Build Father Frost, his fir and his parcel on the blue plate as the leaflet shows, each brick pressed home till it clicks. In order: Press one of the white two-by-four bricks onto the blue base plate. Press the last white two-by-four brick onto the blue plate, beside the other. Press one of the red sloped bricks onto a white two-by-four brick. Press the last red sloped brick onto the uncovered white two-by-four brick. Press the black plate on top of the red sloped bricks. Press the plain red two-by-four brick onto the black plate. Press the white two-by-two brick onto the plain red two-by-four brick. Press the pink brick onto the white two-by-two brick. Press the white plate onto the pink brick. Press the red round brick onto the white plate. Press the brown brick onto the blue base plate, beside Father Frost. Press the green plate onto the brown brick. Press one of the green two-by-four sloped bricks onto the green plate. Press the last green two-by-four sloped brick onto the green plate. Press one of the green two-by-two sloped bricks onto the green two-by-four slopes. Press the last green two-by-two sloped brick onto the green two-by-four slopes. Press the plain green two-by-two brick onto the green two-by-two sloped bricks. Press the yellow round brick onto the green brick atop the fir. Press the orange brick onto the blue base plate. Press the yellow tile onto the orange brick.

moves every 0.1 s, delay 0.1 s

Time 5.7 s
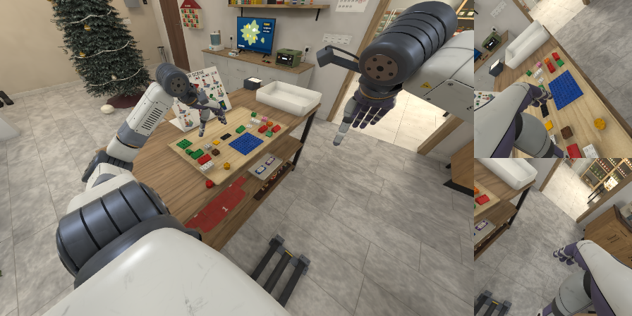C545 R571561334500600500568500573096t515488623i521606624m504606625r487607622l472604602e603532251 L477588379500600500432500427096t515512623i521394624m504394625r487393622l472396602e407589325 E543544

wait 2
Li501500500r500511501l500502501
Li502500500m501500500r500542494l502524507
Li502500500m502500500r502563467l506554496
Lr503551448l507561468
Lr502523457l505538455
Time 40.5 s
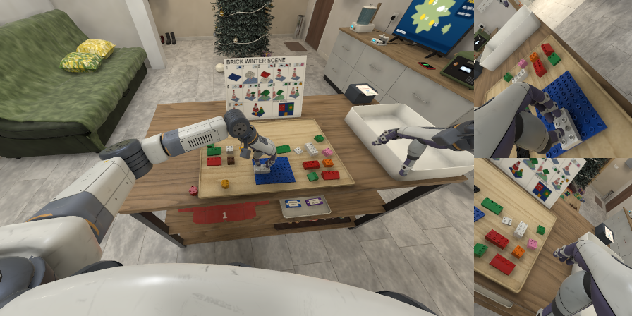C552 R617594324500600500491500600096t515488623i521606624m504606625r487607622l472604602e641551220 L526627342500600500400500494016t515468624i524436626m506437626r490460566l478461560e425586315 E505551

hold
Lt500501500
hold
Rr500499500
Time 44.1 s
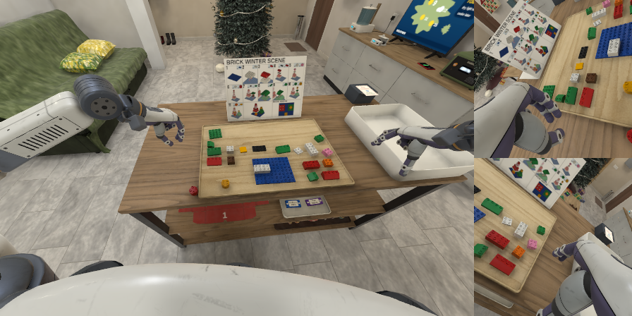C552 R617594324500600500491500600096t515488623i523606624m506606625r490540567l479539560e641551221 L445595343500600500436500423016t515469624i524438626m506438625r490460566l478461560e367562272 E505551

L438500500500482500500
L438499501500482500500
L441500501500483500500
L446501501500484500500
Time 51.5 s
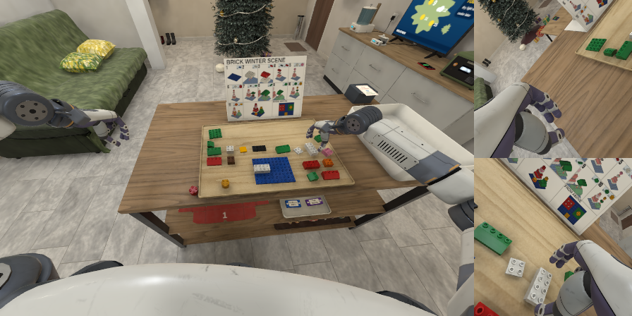C552 R586626370500600500477500597069t515505625i524589625m507589625r490540566l478539560e626578271 L402595343500600500474500403016t515469624i524438626m506438625r490460566l478461560e360548245 E505551

R502520502
R501524501
R501520501
R500512500
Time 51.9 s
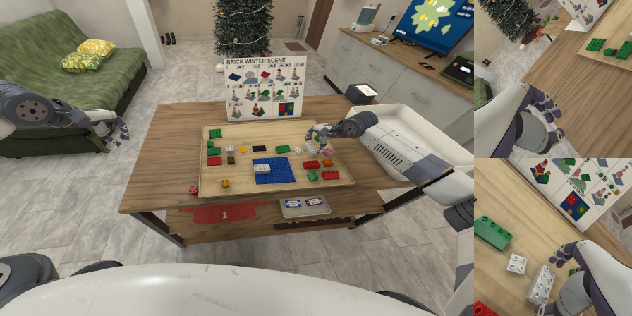C552 R587631371500600500477500597070t515505625i524589625m507589625r490540566l478539560e625580271 L402595343500600500474500403016t515469624i524438626m506438625r490460566l478461560e360548245 E505551

L500500500
R500500500
hold
Ri500498500m500499500
R500501500t500504500i500494500m500495500
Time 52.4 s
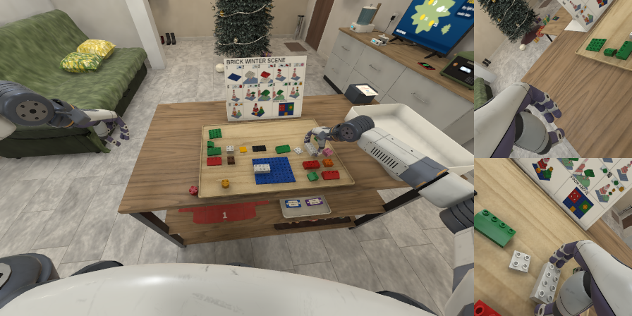C552 R587634371500600500477500597069t515505625i524589625m507589625r490540566l478539560e624581271 L402595343500600500474500403016t515469624i524438626m506438625r490460566l478461560e360548245 E505551

R500502500
Rt500504500i500494500m500495500
Rt500504500i500495500m500495500
Rt500499500i500499500m500495500
Rt500510500i500495500m500496499r500500499l501500499
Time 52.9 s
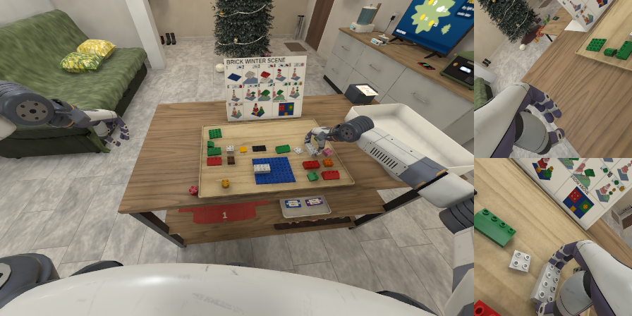C552 R587635371500600500477500597061t515508625i524584625m507584625r490540566l478539560e624582271 L402595343500600500474500403016t515469624i524438626m506438625r490460566l478461560e360548245 E505551

R500498500t502528496i499487499m499489497r500500497l501500497
R500494500t503544490i498479497m499482495
R500487500t504545488i498478496m499480495r500500497l501500497
R500480500t504545487i498475496m500477494r500500497l500500497
R500481500r500500497
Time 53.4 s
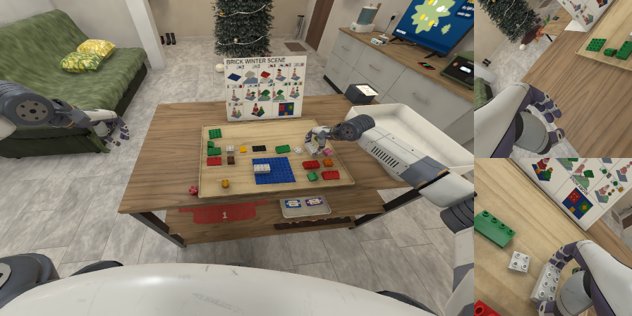C552 R586633370500600500477500597057t515510625i523583625m506583625r490540563l479539557e625581271 L402595343500600500474500403016t515469624i524438626m506438625r490460566l478461560e359548245 E505551

R500489500r500500497l500500498
R500497500m499477494r500500497l500501498
hold
Ri498475495r500501498l500501498
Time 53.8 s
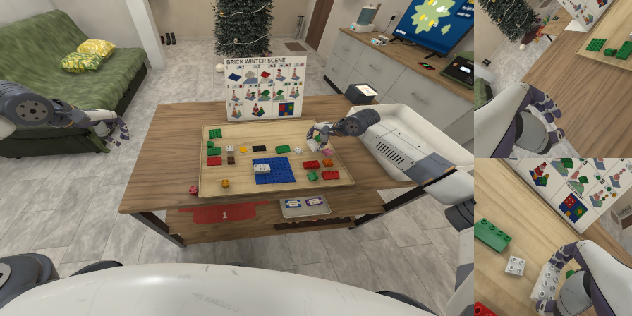C552 R587628371500600500477500597057t515511625i524582625m507583625r490540560l479540554e625579271 L402595343500600500474500403016t515469624i524438626m506438625r490460566l478461560e360548246 E505551

R498500500500499500500
R494500498500496500500
R487499496500492500500r499501499l500501499
R477498492500485500500
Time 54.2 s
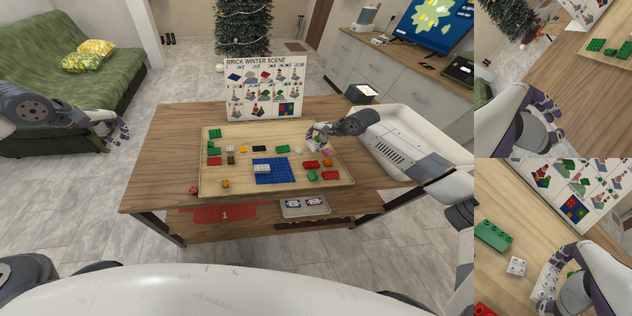C552 R585628370500600500474500597057t515510625i524582625m506582625r491541558l478541552e625579271 L402595343500600500474500403016t515469624i524438626m506438625r490460566l478461560e359548246 E505551

R466498489500478500500
R458497487500472500500r500501499e495499508
R454497486500469500500
R453496485500469500500
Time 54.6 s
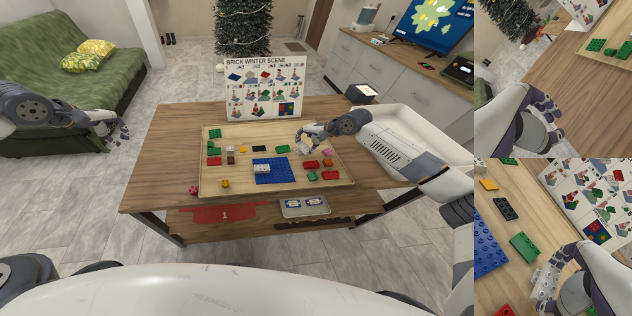C552 R572627366500600500447500585057t515510625i524582625m506582625r490542557l478542551e624580273 L402595343500600500474500403016t515469624i524438626m506438625r490460566l478461560e359548246 E505551

R452497484500469500500
R453497485500469500500
R453497485500469500500
R453497485499468500500
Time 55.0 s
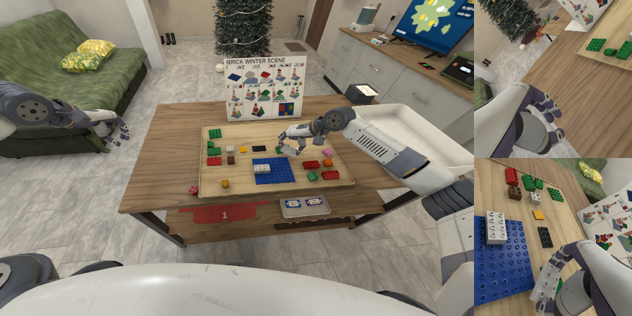C552 R554626360500600501417500556057t515510625i524582625m506582625r490542556l478542551e619581279 L402595343500600500474500403016t515469624i524438626m506438625r490460566l478461560e359548246 E505551

R453496485499468500500
R453497486499469500500
R455500486500471500500e472501524
R461505488500475500500
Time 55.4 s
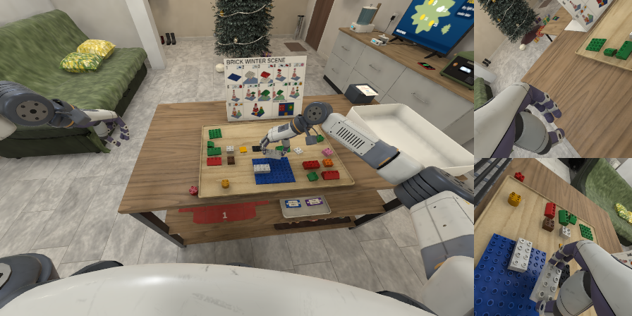C552 R538625355500600500402500522057t515510625i524582625m506582625r490542556l478542551e610583288 L402595343500600500474500403016t515469624i524438626m506438625r490460566l478461560e359548245 E505551

R470510490500480500500
R482515494500487500500
R492516497
R497511499
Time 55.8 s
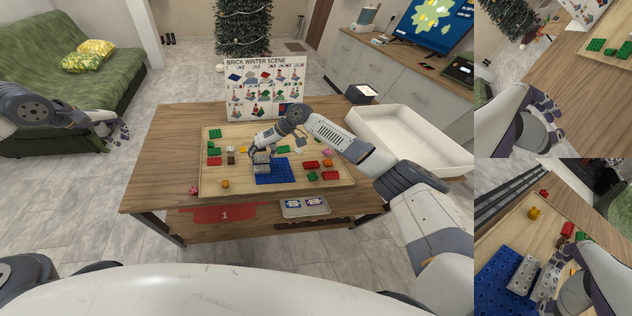C552 R526629351501600501400501493057t515510625i524582625m506582625r490542556l478542551e601585294 L403595343500600500474500403016t515469624i524438626m506438625r490460566l478461560e360548245 E505551

hold
R500500500500500501500
hold
R501500500500500500500
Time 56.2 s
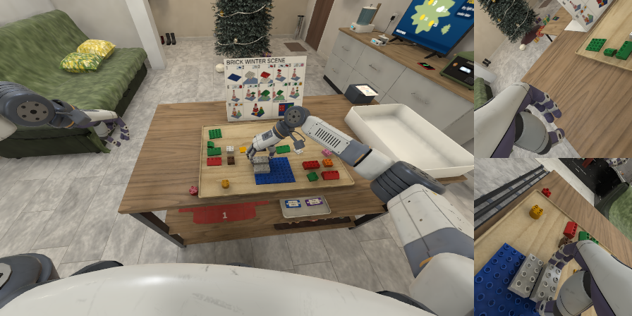C552 R525631351500600500400500493057t515510625i524582625m506582625r490542556l478542551e600586294 L402595343500600500474500403016t515469624i524438626m506438625r490460566l478461560e360548246 E505551

hold
R500502499
R500504498
R501506497
R503506496
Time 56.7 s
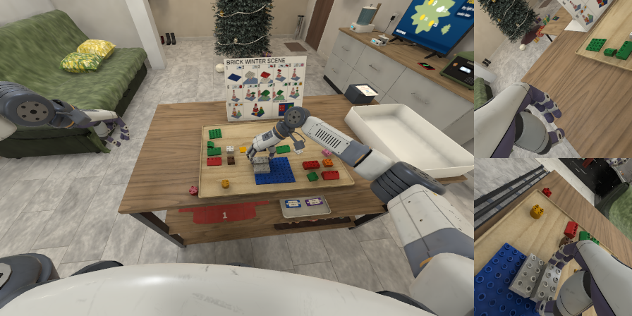C552 R525632351500600500400500493057t515510625i524582625m506582625r490542556l478542551e600586293 L402595343500600500474500403016t515469624i524438626m506438625r490460566l478461560e360548245 E505551

R502505497
R499504500
R497504502
R496504502
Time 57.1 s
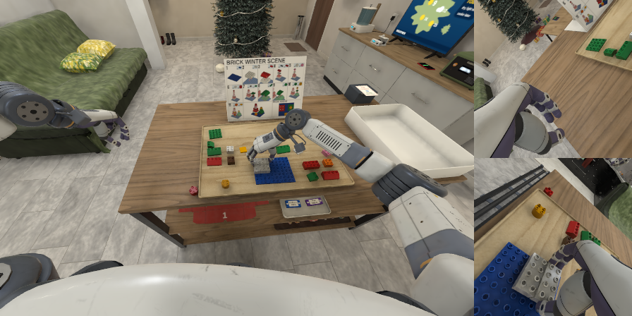C552 R526633350500600501400500493057t515510625i524582625m506582625r490542556l478542551e601587293 L402595343500600500474500403016t515469624i524438626m506438625r490460566l478461560e360548246 E505551

R499504500
R502503497t503546487i498477496m499479495r500501499
R504502497
R505502500
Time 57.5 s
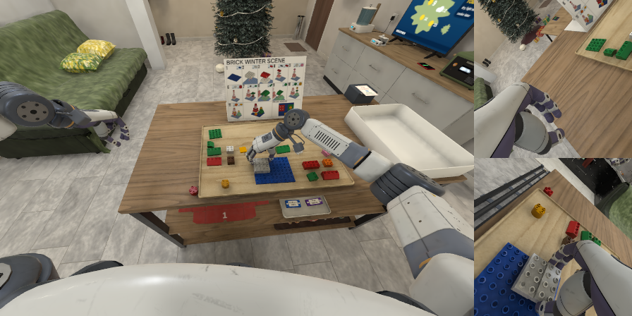C552 R525633350500600501400500493057t515509624i524581625m506581625r490542556l478542551e601587293 L402595343500600500474500403016t515469624i524438626m506438625r490460566l478461560e360548246 E505551

R502503501
R498503502
R497503502
R499504500
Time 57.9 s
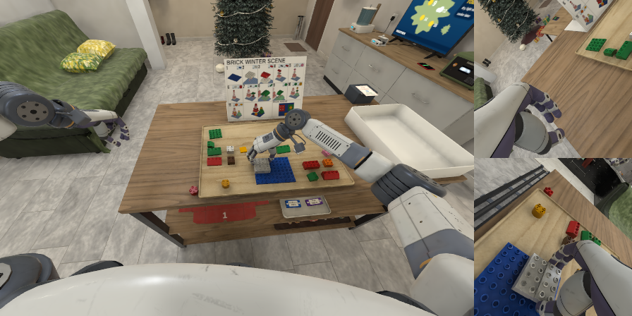C552 R526633350500600501400500493057t515510624i524582625m506582625r490543556l478542551e601587293 L402595343500600500474500403016t515469624i524438626m506438625r490460566l478461560e360548246 E505551

R500508500
R500515500
R500521500
R500526499
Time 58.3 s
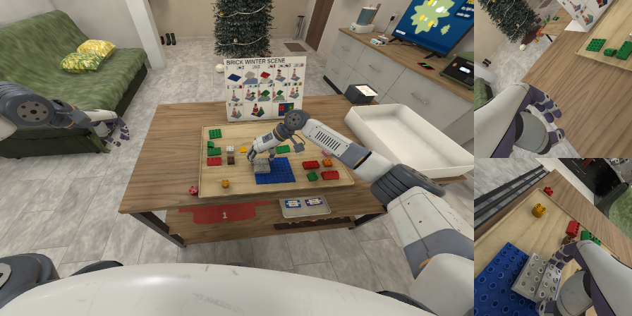C552 R525633351500600501400500493057t515510624i524581625m506582625r490543556l478542551e601588293 L402595343500600500474500403016t515469624i524438626m506438625r490460566l478461560e360548246 E505551

R500525500
hold
R501520500
R502515500
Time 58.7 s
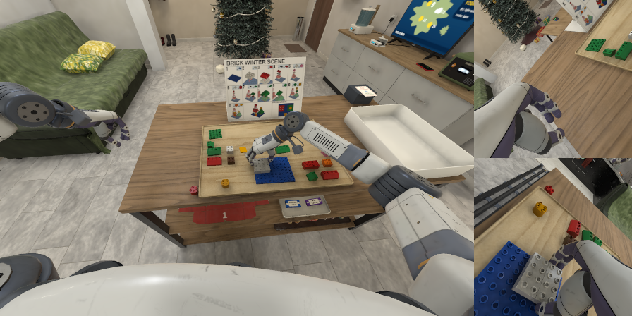C552 R525635352500600502400500493057t515508624i524580625m506580624r490543556l478542551e600589294 L402595344500600501474501403016t515469624i524438626m506438625r490460566l478461560e360548247 E505551

R502513500
hold
hold
R501513500t504546489i498479497
